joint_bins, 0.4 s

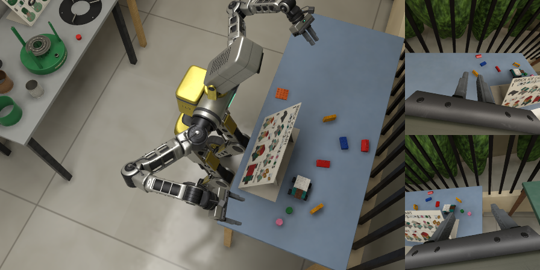R joints 83 124 -58 123 -60 56 -13, 334 -436 412, 79 22 -57, 26 -97 0, 82. L joints 106 118 -70 124 -70 68 -7, 334 436 409, 79 -21 -58, -26 -97 0, 20. Torso joints 387. Base. Camera 424 -802 1914, -21 36 -91, 90 43 -4

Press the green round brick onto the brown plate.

128 128 128 128 128 128 127 191 128 128 128 128 128 128 128 46 128 154 128 137
